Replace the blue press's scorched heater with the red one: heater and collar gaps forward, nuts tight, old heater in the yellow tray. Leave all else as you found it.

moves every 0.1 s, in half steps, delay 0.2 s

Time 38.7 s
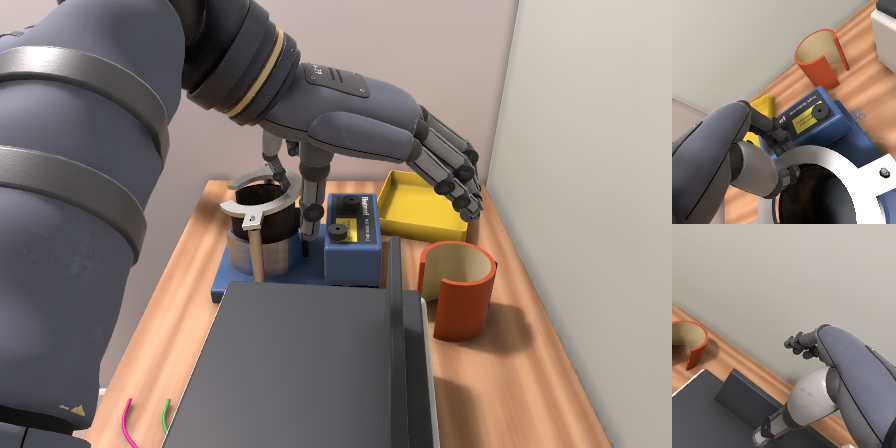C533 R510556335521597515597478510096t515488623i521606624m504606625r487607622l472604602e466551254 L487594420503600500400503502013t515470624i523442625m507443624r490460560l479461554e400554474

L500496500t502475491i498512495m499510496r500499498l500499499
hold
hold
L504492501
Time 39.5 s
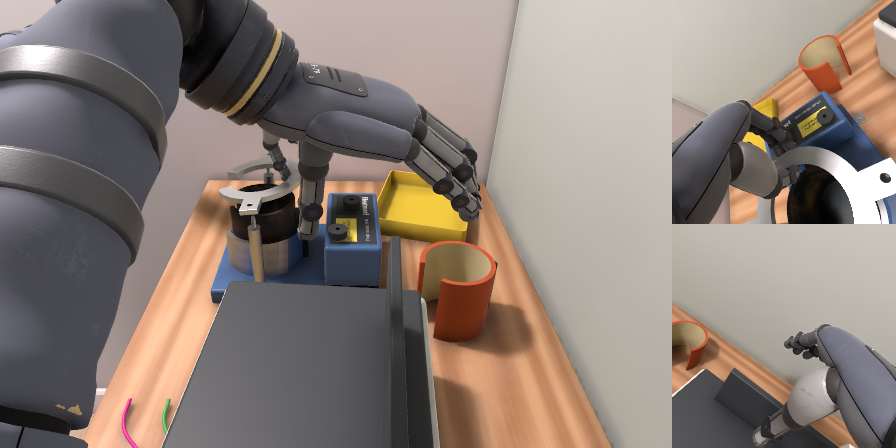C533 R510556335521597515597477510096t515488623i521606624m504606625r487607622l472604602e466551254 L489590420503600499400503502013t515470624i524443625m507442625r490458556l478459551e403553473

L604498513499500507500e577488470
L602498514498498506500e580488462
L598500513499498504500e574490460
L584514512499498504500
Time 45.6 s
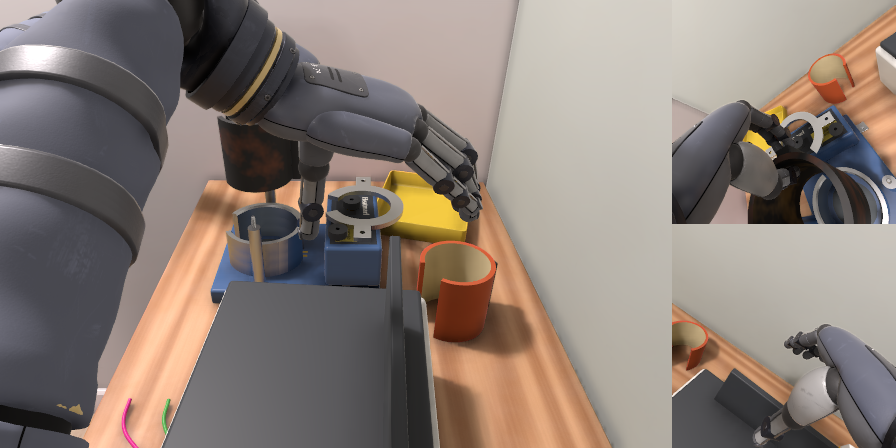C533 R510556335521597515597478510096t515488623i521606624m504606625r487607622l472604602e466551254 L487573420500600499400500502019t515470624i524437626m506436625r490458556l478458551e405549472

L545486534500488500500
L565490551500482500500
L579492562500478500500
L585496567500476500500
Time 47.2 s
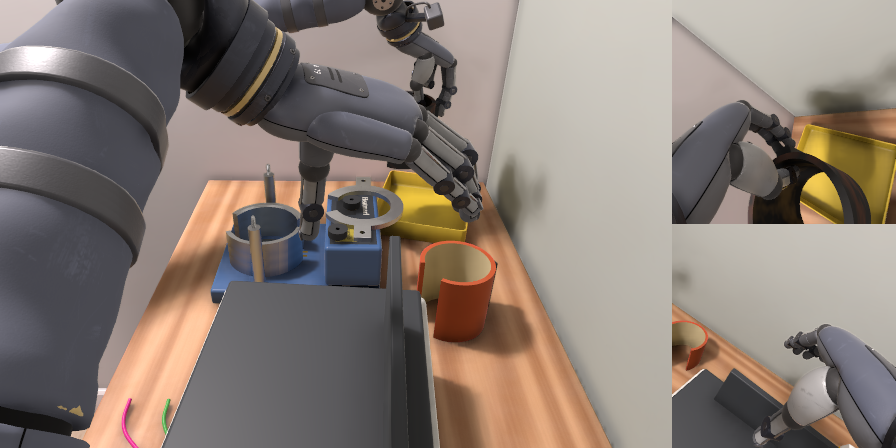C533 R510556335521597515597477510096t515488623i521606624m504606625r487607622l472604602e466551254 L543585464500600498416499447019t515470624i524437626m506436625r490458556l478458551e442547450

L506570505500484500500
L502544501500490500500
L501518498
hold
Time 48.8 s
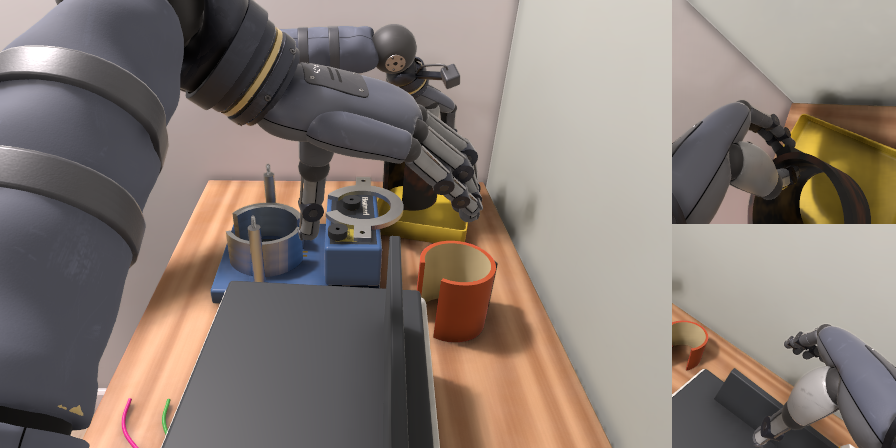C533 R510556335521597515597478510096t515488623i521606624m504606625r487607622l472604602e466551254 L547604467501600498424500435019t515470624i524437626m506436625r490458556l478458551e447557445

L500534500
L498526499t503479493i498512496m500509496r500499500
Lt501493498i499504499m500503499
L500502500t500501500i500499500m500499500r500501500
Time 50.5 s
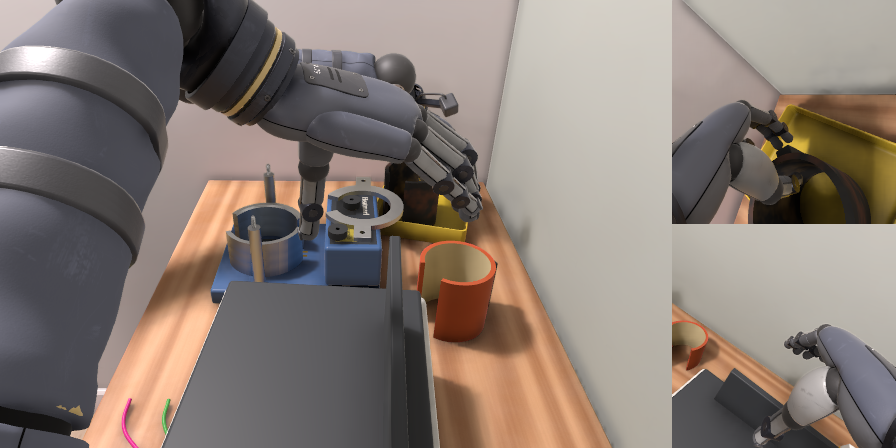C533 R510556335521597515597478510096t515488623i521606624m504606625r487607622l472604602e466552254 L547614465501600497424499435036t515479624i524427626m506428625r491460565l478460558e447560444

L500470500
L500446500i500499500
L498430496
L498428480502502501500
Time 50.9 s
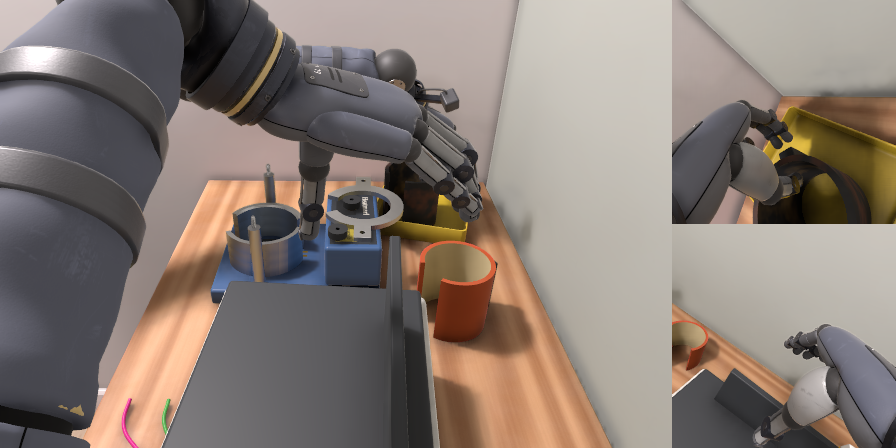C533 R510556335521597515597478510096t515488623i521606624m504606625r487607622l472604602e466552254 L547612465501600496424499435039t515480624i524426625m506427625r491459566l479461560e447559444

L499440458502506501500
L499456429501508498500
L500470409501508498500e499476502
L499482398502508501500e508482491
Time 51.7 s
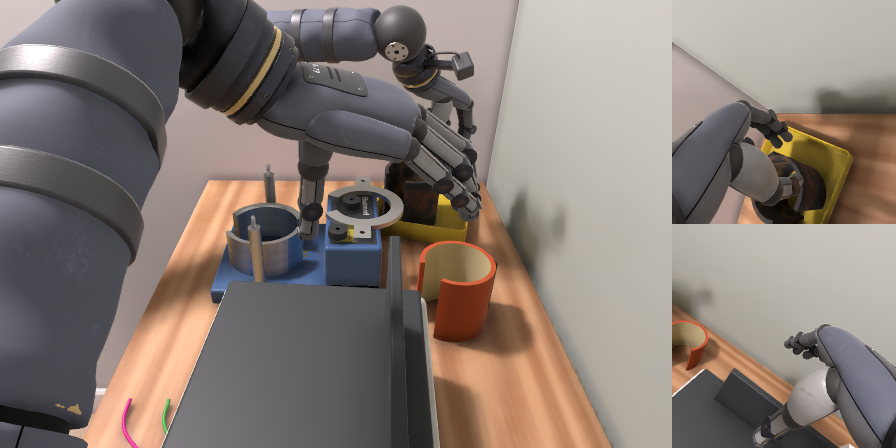C533 R510556335521597515597478510096t515488623i521606624m504606625r487607622l472604602e466551254 L547593438501600499419500441040t515481624i524426625m506426625r491459566l479461560e448550443

L498500395502508501500
L500500393502508501500e526494459
L498504395499508502500e523494459
L499506401500508500500e521494458
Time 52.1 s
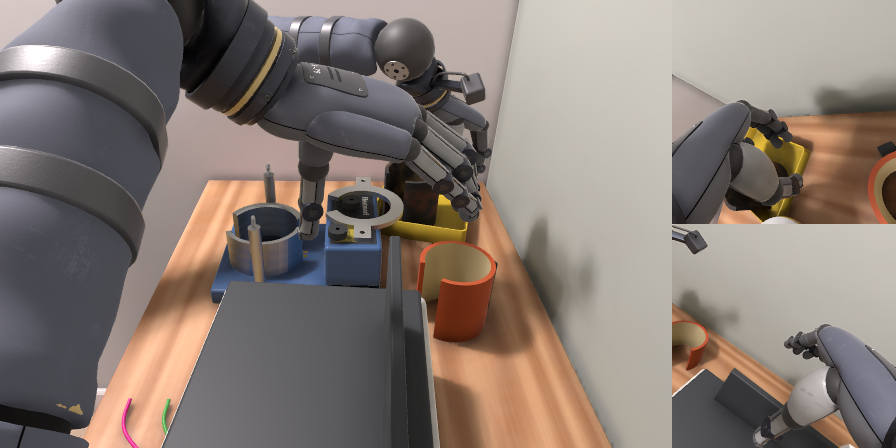C533 R510556335521597515597478510096t515488623i521606624m504606625r487607622l472604602e466551254 L547593416501600500415501447040t515481624i524426625m506426625r491459566l479461560e453549436

L500508412500508500500
L499510435500506500500
L499512460500504500500
L500510484
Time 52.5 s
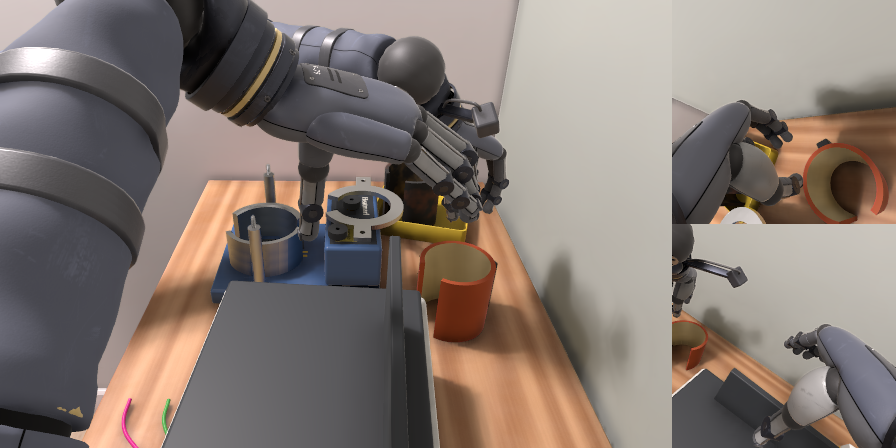C533 R510556335521597515597478510096t515488623i521606624m504606625r487607622l472604602e466552254 L547594396501600500413500452040t515481624i524426625m506426625r491459566l479461560e457549428

L500504497
hold
hold
L509506505
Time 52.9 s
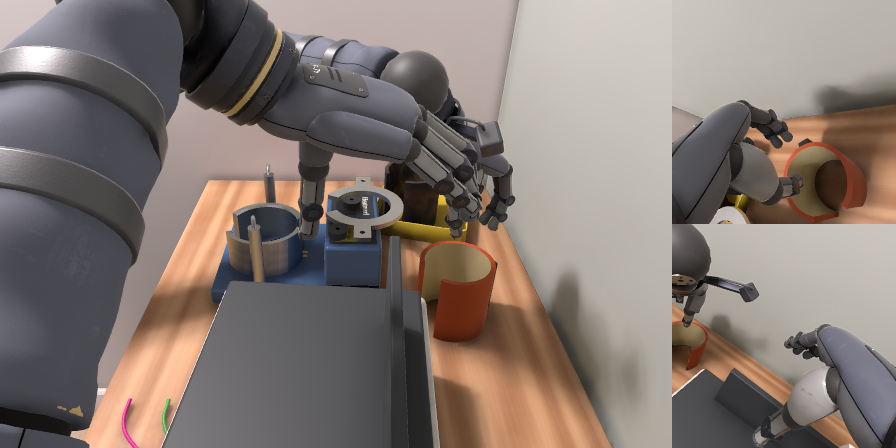C533 R510556335521597515597478510096t515488623i521606624m504606625r487607622l472604602e466552254 L547596392501600500412501453040t515481624i524426625m506426625r491459566l479461560e457549427

L521514509
L535528514
L543538517
L531544513
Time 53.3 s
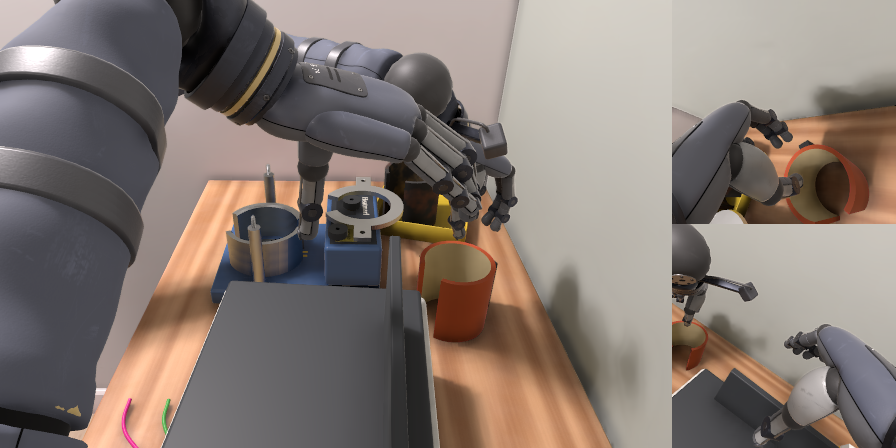C533 R510556335521597515597477510096t515488623i521606624m504606625r487607622l472604602e466552254 L550598394500600500412500453040t515481624i524426625m506426625r491459566l479461560e459552424

L513548506
L503550503
L499548502t500496500i500504500m500503500
L498538499500500500500t500495500i500505500m500504500
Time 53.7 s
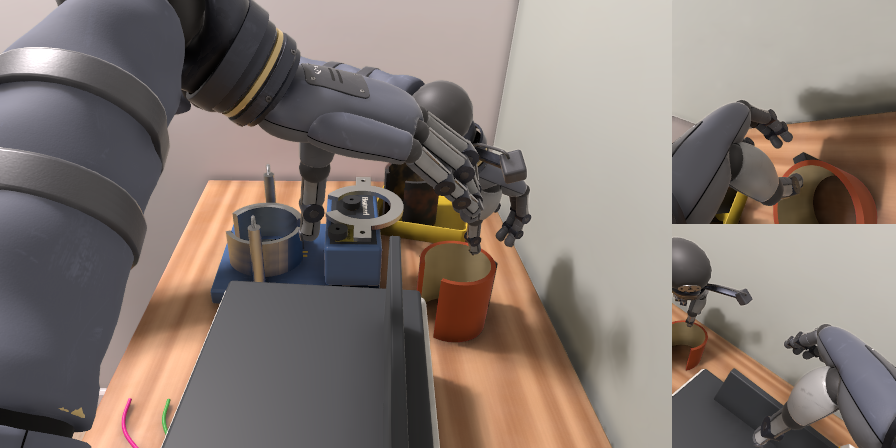C533 R510556335521597515597478510096t515488623i521606624m504606625r487607622l472604602e466552254 L555606396500600500412500453040t515481624i524426625m506426625r491459566l479461560e460556421

L500524500i500505500e503504497
L500512500t500496500i500505500m500504500
L500504500t500496500i500505500m500504500
Li500505500m500504500
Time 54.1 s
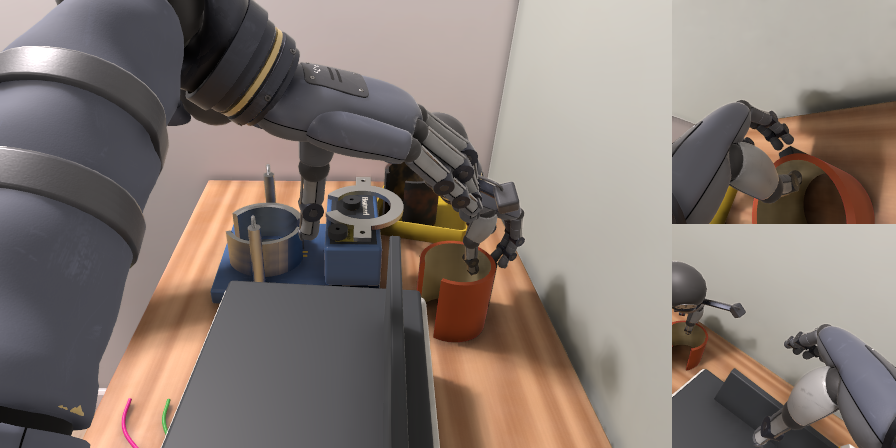C533 R510556335521597515597478510096t515488623i521606624m504606625r487607622l472604602e466552254 L555615396500600500412500453032t515476624i524431625m506429625r491459566l479461560e460560420

L500502500t500496500i500505500m500504500
Lt500501500i500505500m500504500
Li500501500m500504501
Lm500504501
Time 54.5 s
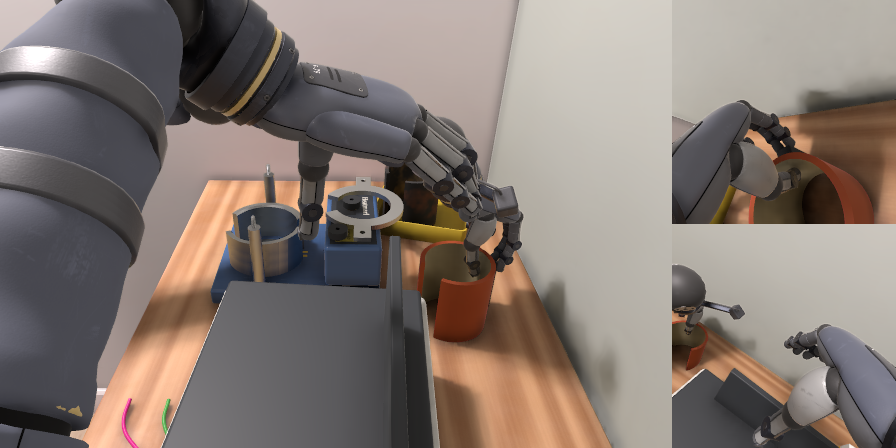C533 R510556335521597515597478510096t515488623i521606624m504606625r487607622l472604602e466552254 L555615396500600500412500453024t515473624i524436626m506434625r491459566l479461560e460559420

Lm500505500
Lt501494499i500504499m500502499
Lt502483496i499509498m500506497r500500498l500500498
L500502500t503473492i498513496m499510495r500500497
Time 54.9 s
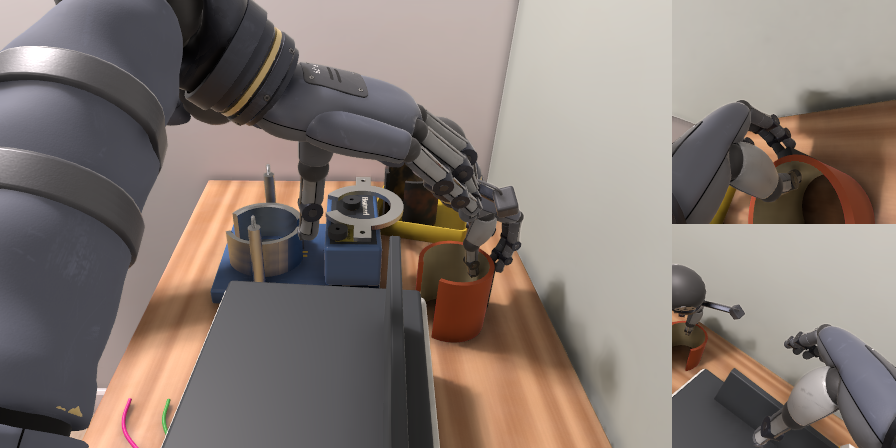C533 R510556335521597515597477510096t515488623i521606624m504606625r487607622l472604602e466552254 L555615396500600500412500453023t515476624i524437626m506438626r491459566l479461560e460560420

Lt503471490i498514495m499513494l501500497
L500502500t503471490i498515495m499514494r499500497
Lr499500497l501499497
hold
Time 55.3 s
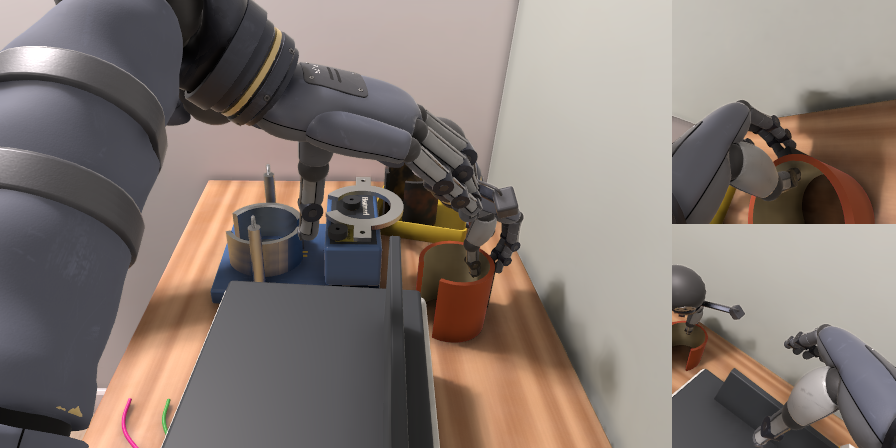C533 R510556335521597515597477510096t515488623i521606624m504606625r487607622l472604602e466552254 L555616396500600500412500453019t515473624i524439625m506439625r491459564l479461558e460560420

Lr500500497l500500498
L500496500l500500498
L500482500r500499497l500500498
L500462500
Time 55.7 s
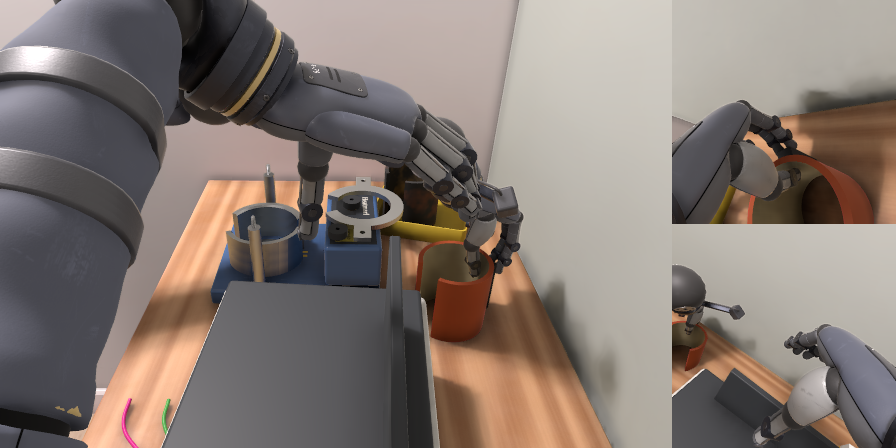C533 R510556335521597515597477510096t515488623i521606624m504606625r487607622l472604602e466552254 L555615396500600500412500453019t515473624i525440626m506439625r490460561l479460555e460560420

L500440500m499513494r500499498l500499498
L500434500
L498446499r500499498
L500466500
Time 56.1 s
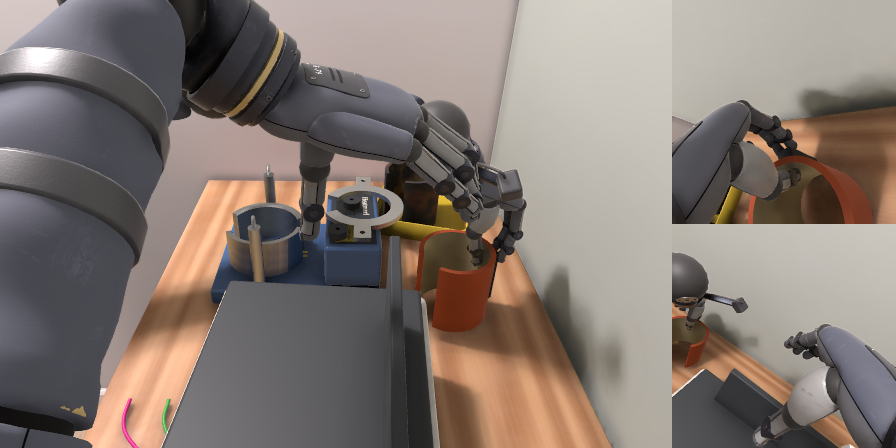C533 R510556335521597515597478510096t515488623i521606624m504606625r487607622l472604602e466552254 L555609396500600500412500452019t515473624i525440626m506439625r490459558l479460553e460557421

L500486500
hold
hold
L497482500500502500500
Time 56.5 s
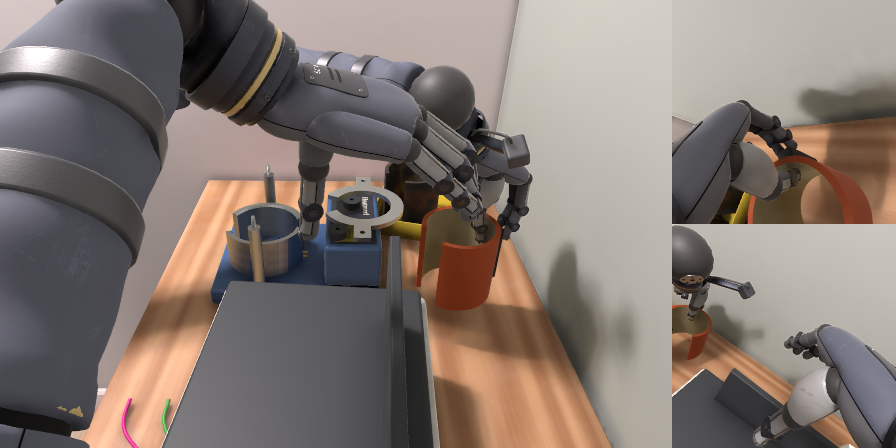C533 R510556335521597515597478510096t515488623i521606624m504606625r487607622l472604602e466552254 L555601396500600500412500453019t515473624i525440626m506439625r490458556l478459551e460553420

L496462502500506500500
L489432504499512502500e492464516
L477412509499516502500e486454530
L455404517500516500500e471454554
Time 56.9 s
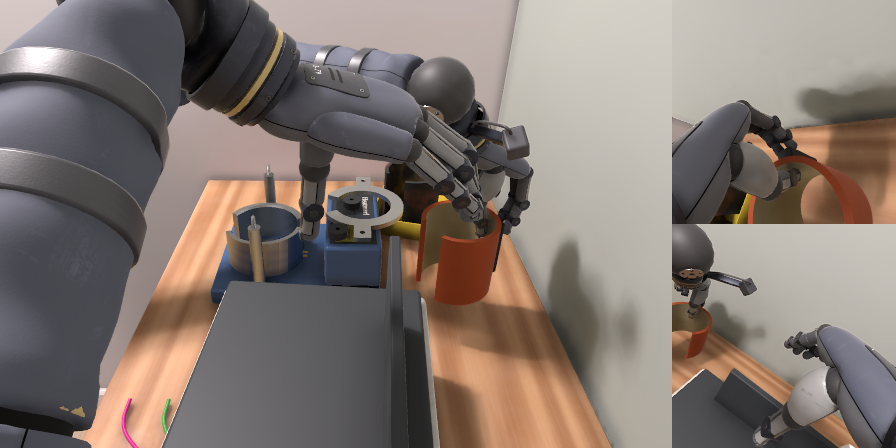C533 R510556335521597515597478510096t515488623i521606624m504606625r487607622l472604602e466551254 L555596396500600500411500455019t515473624i525440626m506439625r490458556l478459551e459550422

L434416524500518500500e459462572
L418434531499518502500
L404454535499518502500
L396474539499520502500
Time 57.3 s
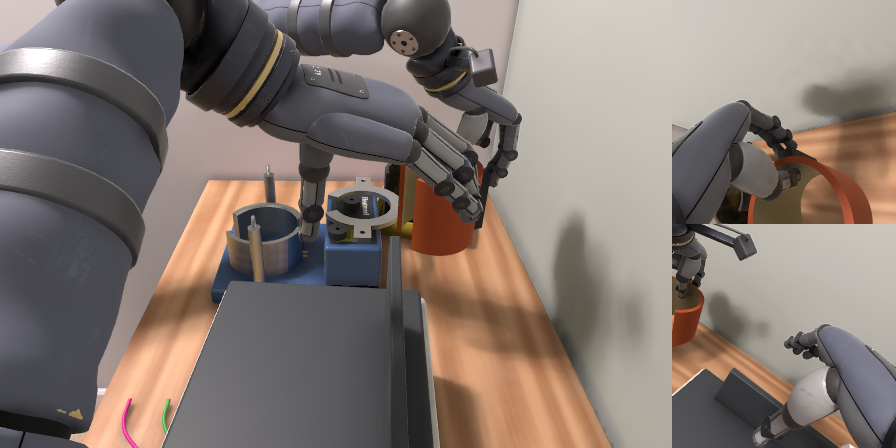C533 R510556335521597515597478510096t515488623i521606624m504606625r487607622l472604602e466552254 L546579399500600500406500465019t515473624i525440626m506439625r490458556l478459551e454543432

L391488538500520503500
L390498539499518504500e418508580
L390500539497518503500t504471489i496515494r500499499l500499499e412510575
L390502539499518502500e407514569
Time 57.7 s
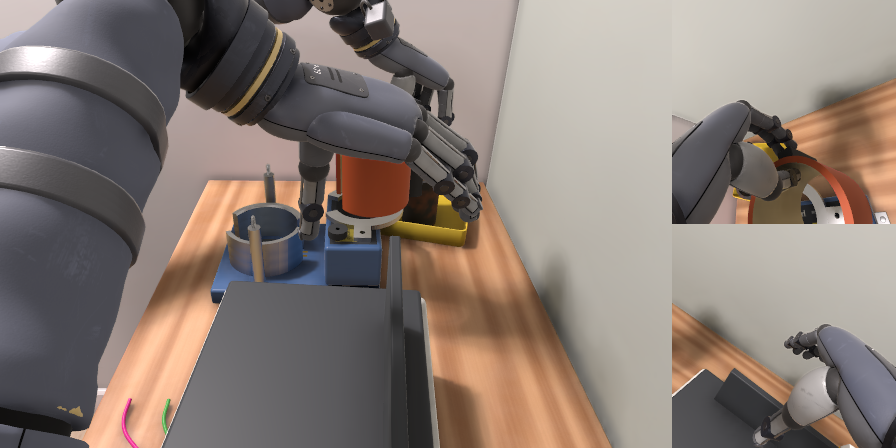C533 R510556335521597515597478510096t515488623i521606624m504606625r487607622l472604602e466551254 L522572408500600500402500480019t515473624i525440626m506439625r490458556l478459551e435542455

L391504538500518503500
L397508537499518504500
L409512532497516503500
L438520522499512502500
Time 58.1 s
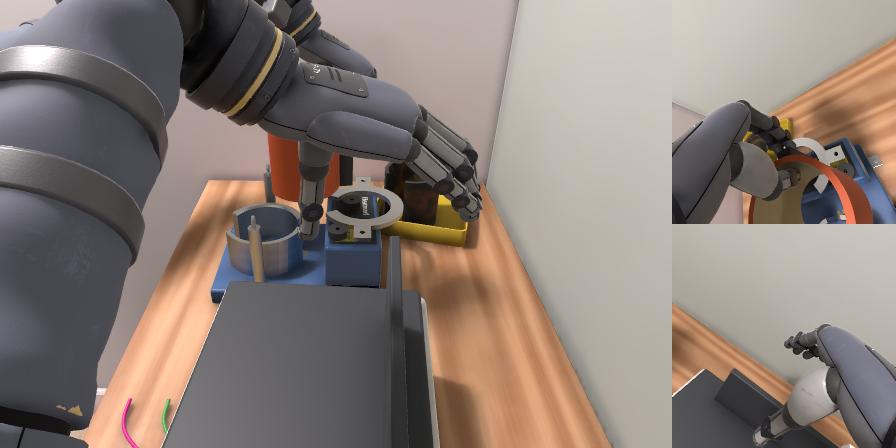C533 R510556335521597515597478510096t515488623i521606624m504606625r487607622l472604602e466551254 L502573415500600499400500492019t515473624i523440626m506439625r490457555l478458550e420545466

L467528512499508502500
L488548505
L497564500500500503500
L500560500
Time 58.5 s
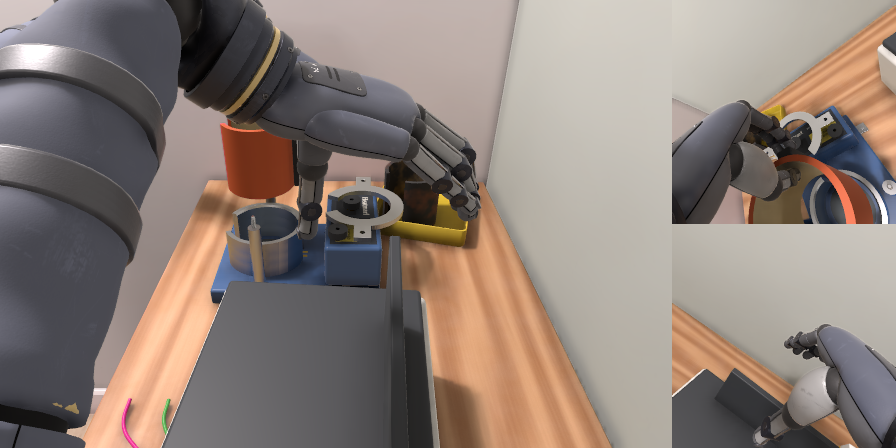C533 R510556335521597515597477510096t515488623i521606624m504606625r487607622l472604602e466551254 L488577420499600499400499501019t515473624i523440626m506439625r490457555l478458550e405550472

L500544500
L500524500
hold
hold
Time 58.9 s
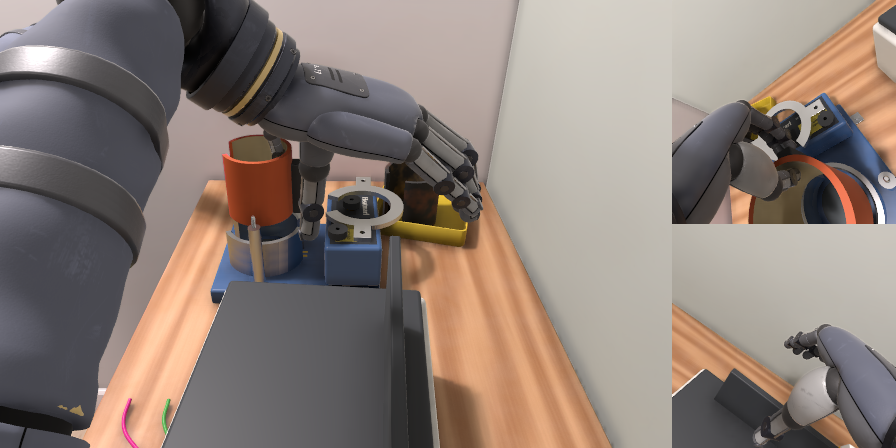C533 R510556335521597515597478510096t515488623i521606624m504606625r487607622l472604602e466551254 L488589420498600499400498501019t515473624i523440626m506439625r490457555l478458550e403553473

hold
hold
hold
L498496499
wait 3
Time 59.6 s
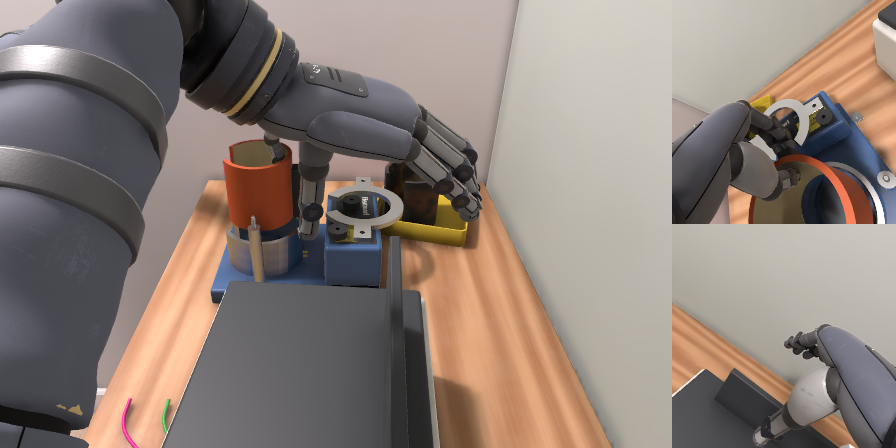C533 R510556335521597515597478510096t515488623i521606624m504606625r487607622l472604602e466551254 L488590420498600499400498501019t515473624i523440626m506439625r490457555l478458550e403553473

L503512500498502499500
L503524500
L502524501498502499500
L500514500
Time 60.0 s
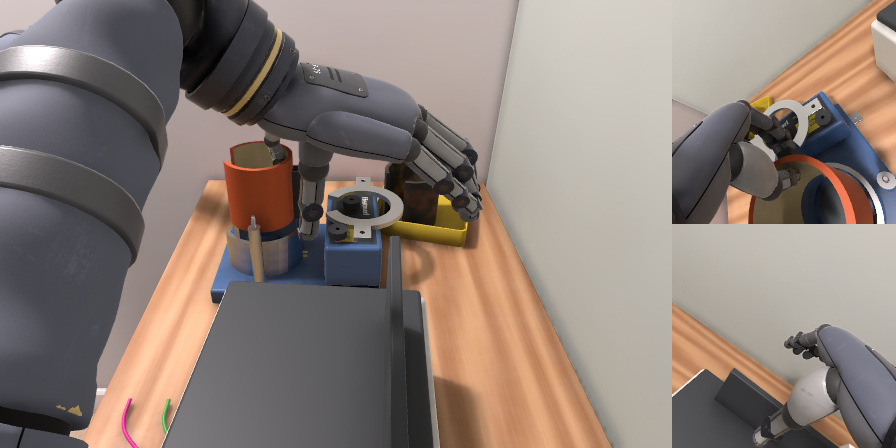C533 R510556335521597515597478510096t515488623i521606624m504606625r487607622l472604602e466551254 L488591420499600498400499502019t515473624i523440626m506439625r490457555l478458550e403553473

L500510500
L500512500t503471490
L500526500
L499538502
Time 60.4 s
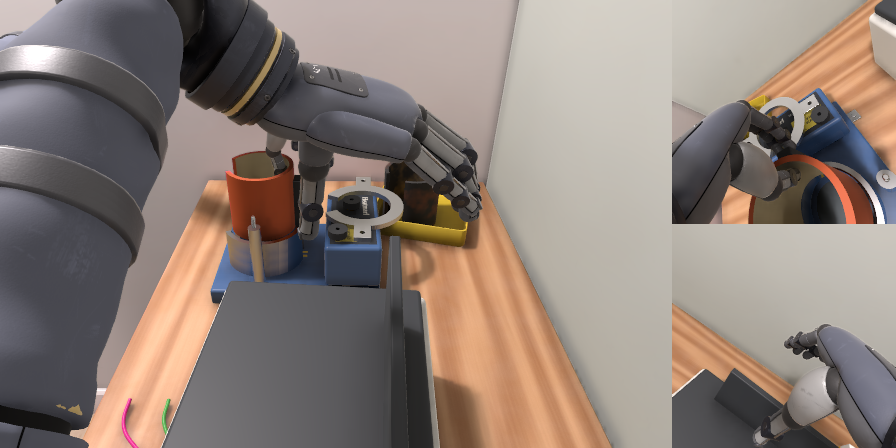C533 R510556335521597515597478510096t515488623i521606624m504606625r487607622l472604602e466551254 L488594420499600498400499502019t515473624i523440626m506439625r490457555l478458550e402554473

L499546502
L500544500
L498536499
L500526497
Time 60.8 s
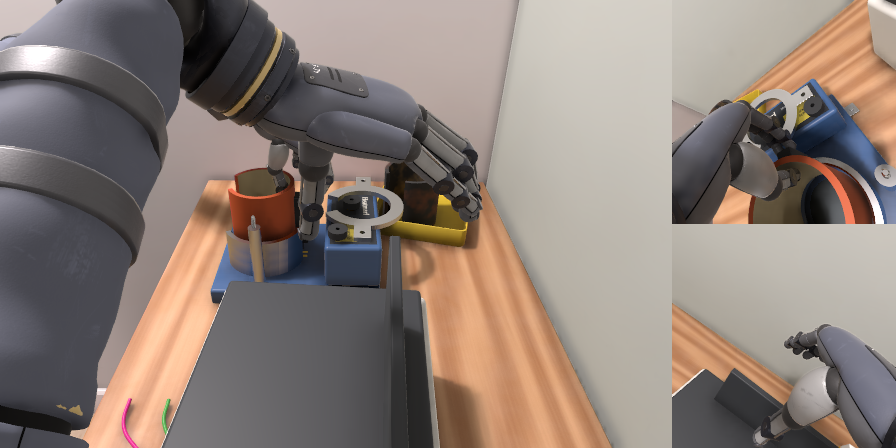C533 R510556335521597515597478510096t515488623i521606624m504606625r487607622l472604602e466551254 L488604420499600498400499502019t514473624i523440626m506439625r490457555l478458550e402557473

L500516500e502498501
L500512500e502496501
L500506500
L500504500
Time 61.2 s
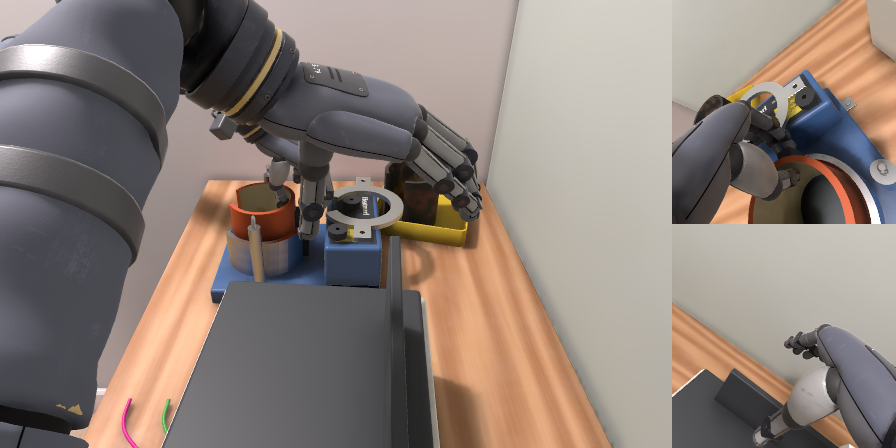C533 R510556335521597515597477510096t515488623i521606624m504606625r487607622l472604602e466551254 L488608420499600498400499502019t514473624i523440626m506439625r490457555l478458550e402557473

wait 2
Lt501485496i499508497m500506497
L500500500t501500500i500501500m500501500
Lt500501500i500498500m500499500
L500496500t500502500i500497500m500497500
L500486500t500503500i500496500m500496500
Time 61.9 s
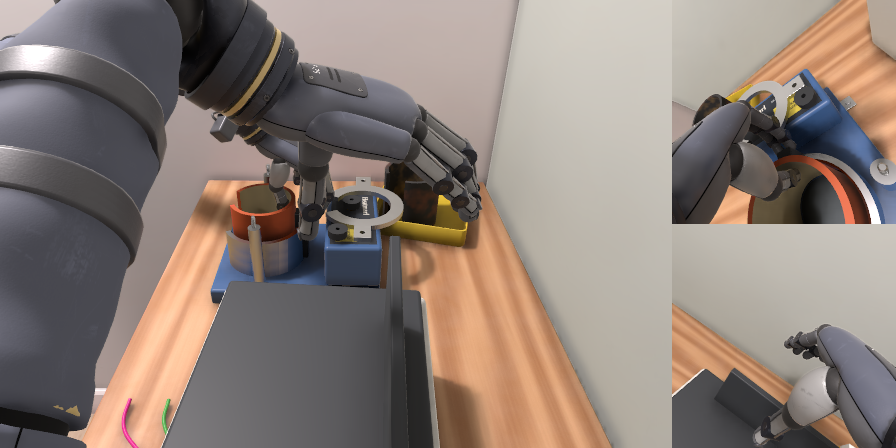C533 R510556335521597515597477510096t515488623i521606624m504606625r487607622l472604602e466551253 L488609420499600498400499502020t514474624i523439626m506439625r490457555l478458550e402557473

L500472500t500506500i500491500m500491500r500501502l500501501
L498454499i500491500m500492500r500502506l501502505
L501440498t501501500m500494500r500501504l500502504
L519442502501500498500r500503504l501502506
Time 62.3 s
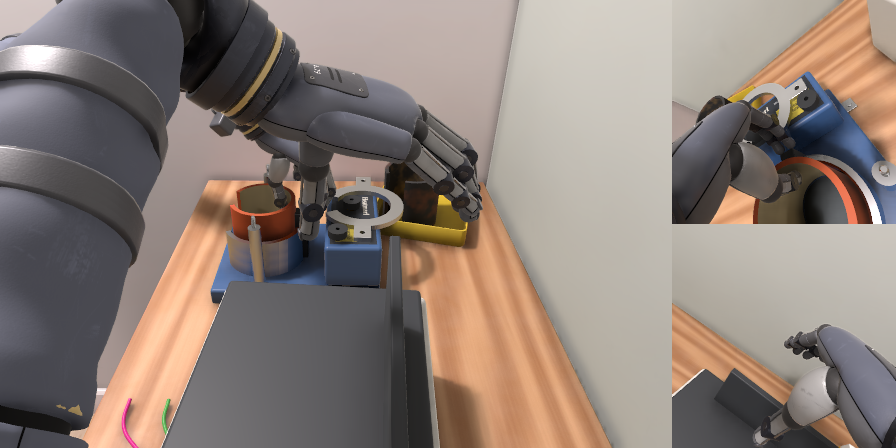C533 R510556335521597515597478510096t515488623i521606624m504606625r487607622l472604602e466551253 L488605420499600497400499502032t514479625i523432626m506432625r490458556l478459551e402556473

L541454507r500501505
L569470510l501500504
L594482512l500500502e567482475
L607494515503500500500r500500502l500500502e574488470
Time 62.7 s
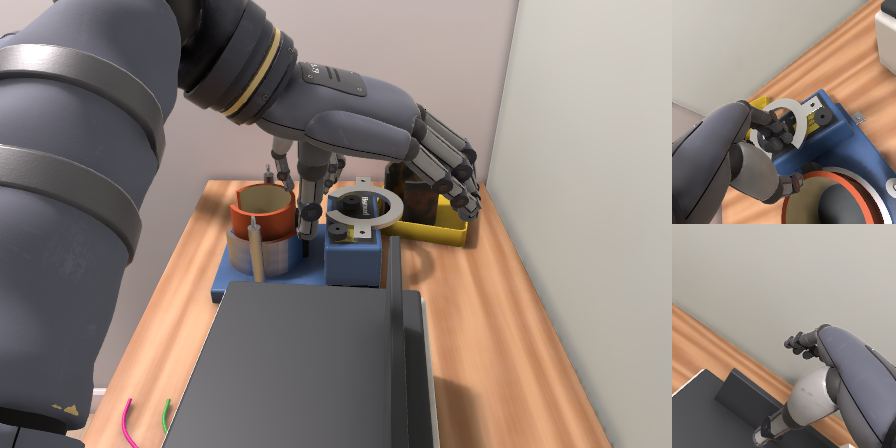C533 R510556335521597515597477510096t515488623i521606624m504606625r487607622l472604602e466551254 L492594420500600498400500502037t515479625i523428626m506428625r490461562l479461557e405554472

L607502515l500500501e576496464
L597520515r500500501e569500463
L585530513e555504468
L555534509503498497500e536510478
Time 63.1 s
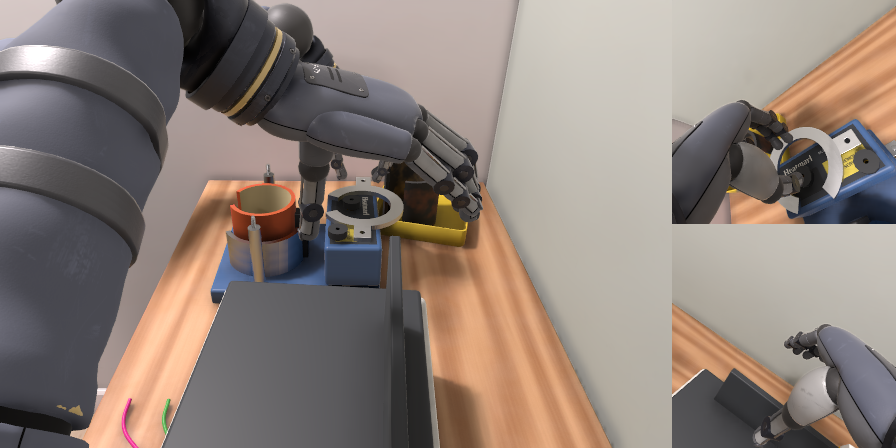C533 R510556335521597515597477510096t515488623i521606624m504606625r487607622l472604602e466551254 L513592424499600499400499502037t515479625i523428626m506428625r490460565l479461560e420552466

L525532505e515516491
L506520502e500510500
L500508500
L498502499
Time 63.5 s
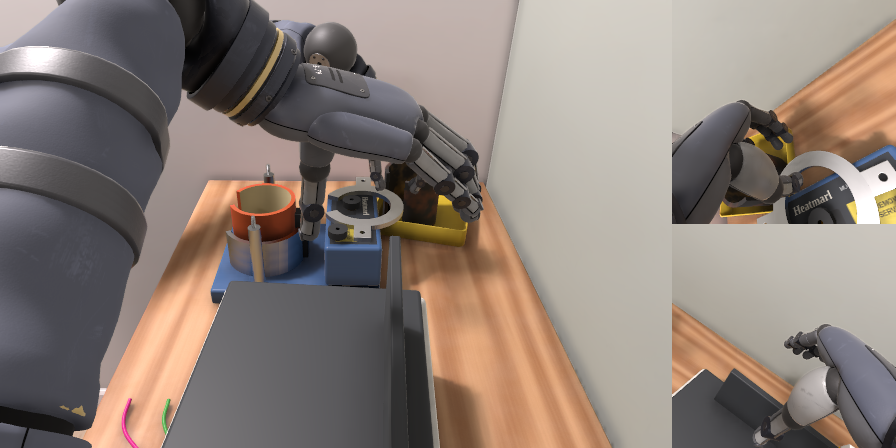C533 R510556335521597515597478510096t515488623i521606624m504606625r487607622l472604602e466551254 L526599426500600500400500502037t515479625i523428626m506428625r490460566l479461560e429554461

hold
L500502500t500498500i500501500m500501500
L500508500500504500500t500494499i500503499m500503499r500500499l500500499
L500518500500506500500t500499500i500501500m500501500r499500500l501500500
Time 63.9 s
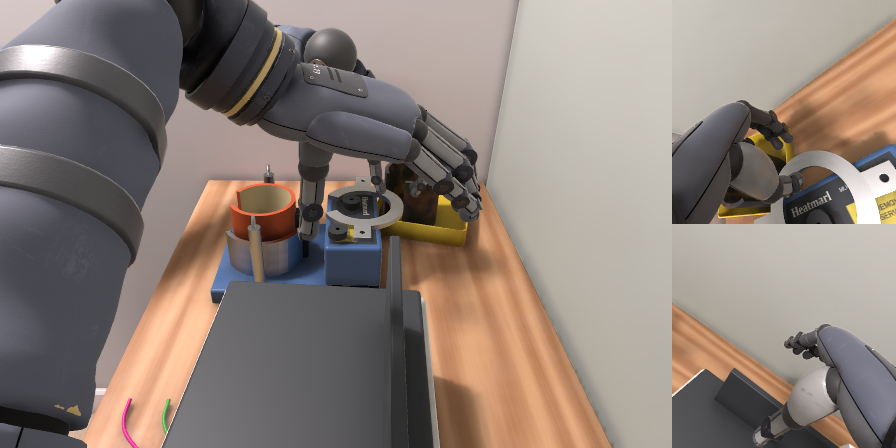C533 R510556335521597515597478510096t515488623i521606624m504606625r487607622l472604602e466551253 L526600426500600500400500502037t515479625i523428626m506428625r490460566l479461560e429554461

L500526500t500499500i500501500m500501500
L501530498500504500500t500497500i500503500m500503500r500500501
L501524498t500496500i500505500m500505500
L498518499t500495500i500505500
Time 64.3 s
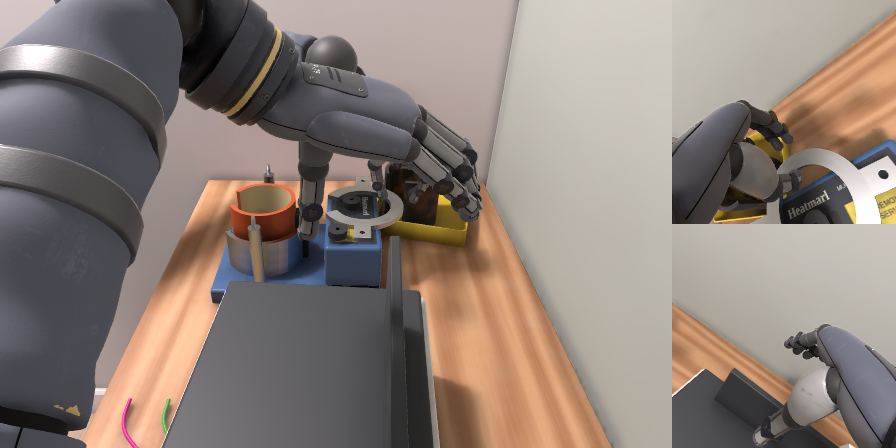C533 R510556335521597515597478510096t515488623i521606624m504606625r487607622l472604602e466551253 L526604426500600500400500505032t515476624i523429625m506430625r490460566l479461560e429556461

Lt500496500i500505500m500505500
L500504500t500496500i500505500m500505500
L500502500t500496500i500505500m500505500
L500504500t500499500i500505500m500505500
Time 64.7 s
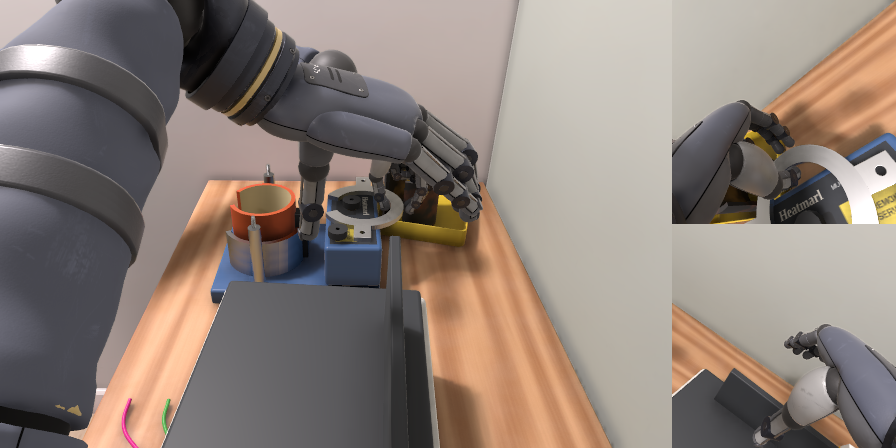C533 R510556335521597515597478510096t515488623i521606624m504606625r487607622l472604602e466551253 L526607425500600500400500506021t515471624i523436625m506436625r490460566l479461560e429557461

Lt500501500i500505500m501500500
Lt500495499i500502499m500502499
Lt501484495i499505498m500506497r500499498l500500498
Lt502474491i498509496m499510495r500500497l500500497
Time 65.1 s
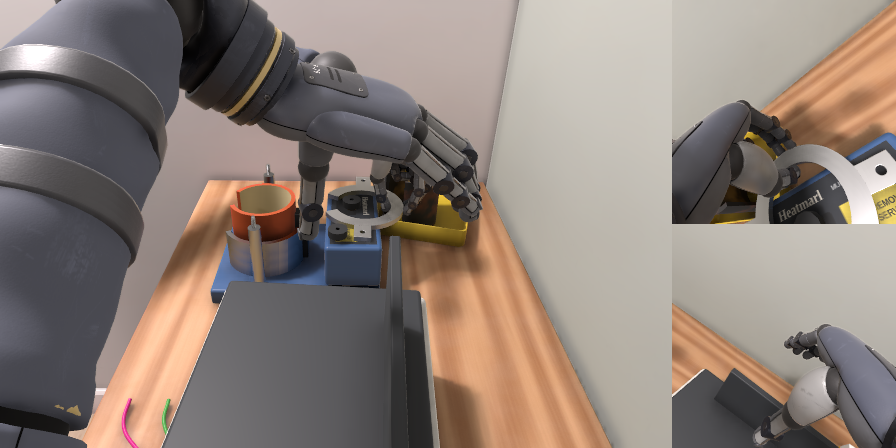C533 R510556335521597515597478510096t515488623i521606624m504606625r487607622l472604602e466551253 L526608425500600500400500506017t515471625i524440626m506439626r490460566l479461560e429557461

Lt503474490i498511496m499511495
Li498512496m499512495r500500497l501500497
L500492500t503476491r500500497
L500480500r500500497l501499498
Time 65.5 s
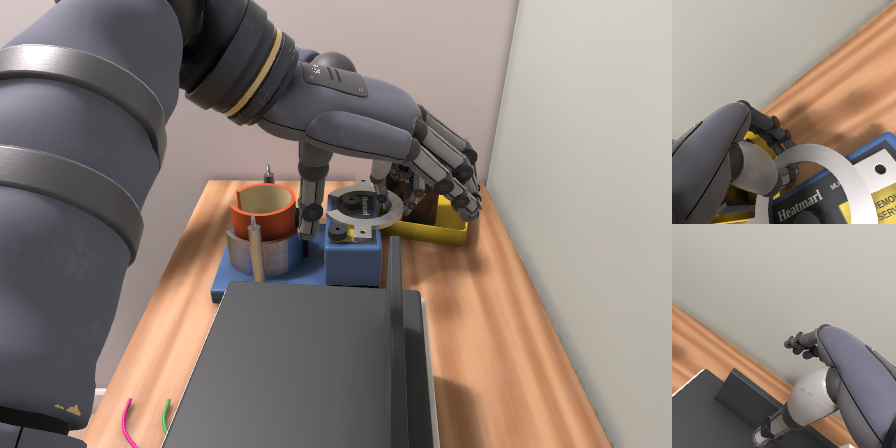C533 R510556335521597515597478510096t515488623i521606624m504606625r487607622l472604602e466551253 L526608425500600500400500506013t515467624i523440625m506440625r490460563l479461557e429557461

L498462499i498512495r500500497l500500498
L496446499
L481438498m500510495r500499497l500500498
L459436493
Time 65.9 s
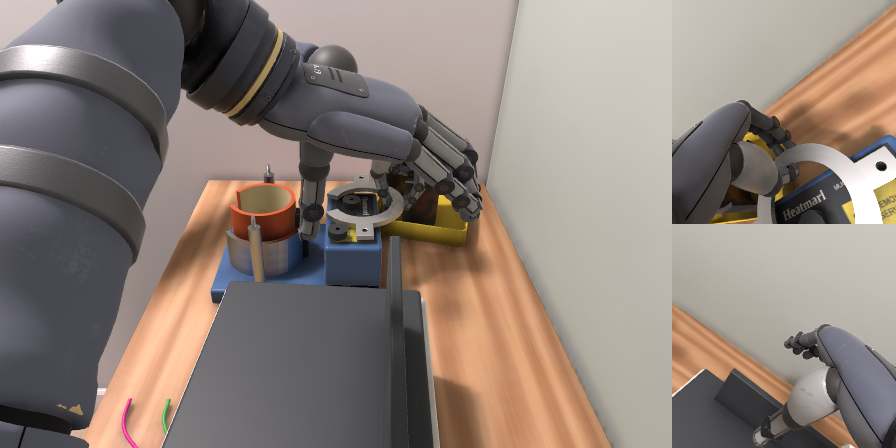C533 R510556335521597515597478510096t515488623i521606624m504606625r487607622l472604602e466551253 L526603425500600500400500506013t515468624i523440625m506441625r491460560l479460554e428555462

L434446489
L412462487i499511496r499499498l500499499e439486533
L399482487e431492534
L396494485e426498533
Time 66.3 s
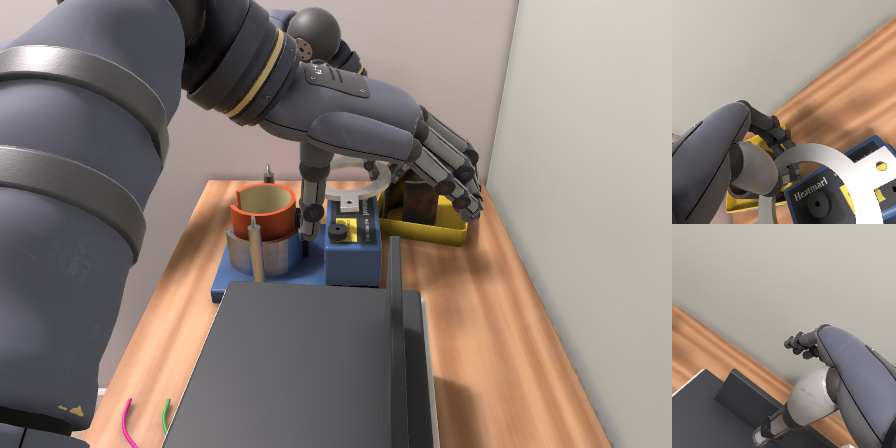C533 R510556335521597515597478510096t515488623i521606624m504606625r487607622l472604602e466551253 L518592424501600500400501506013t515468624i523440625m506441624r491459558l479460553e423553465

L401504486t502475490r500498499l500499499
L411508486
L431514490
L461518494
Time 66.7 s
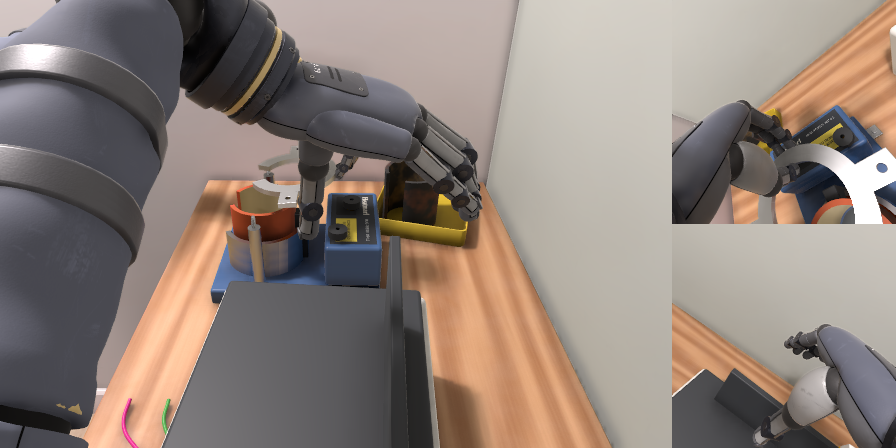C533 R510556335521597515597478510096t515488623i521606624m504606625r487607622l472604602e466551254 L497590421501600500400501506013t515468624i524441625m506441624r490458556l478459552e408552471

L484516497
hold
hold
hold
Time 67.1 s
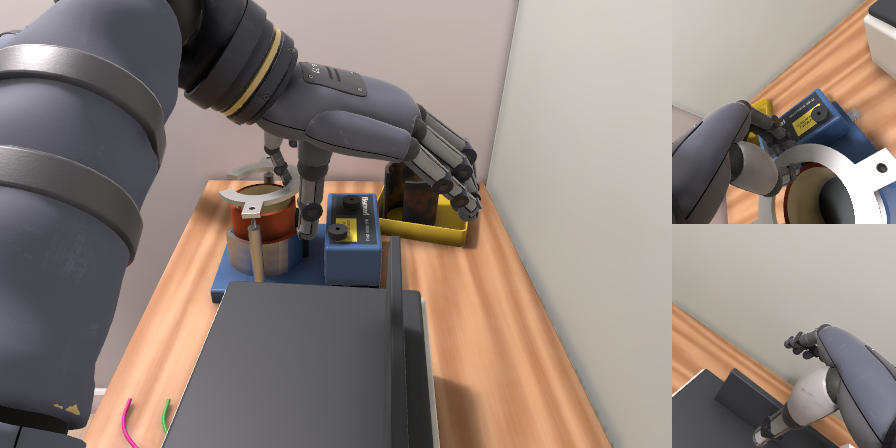C533 R510556335521597515597478510096t515488623i521606624m504606625r487607622l472604602e466551254 L487593420501600500400501506013t515468624i524441625m506441624r490457556l478459551e401554473

L501500498500498510500
L503504500497498516500
L503508500498498512500
L500510500
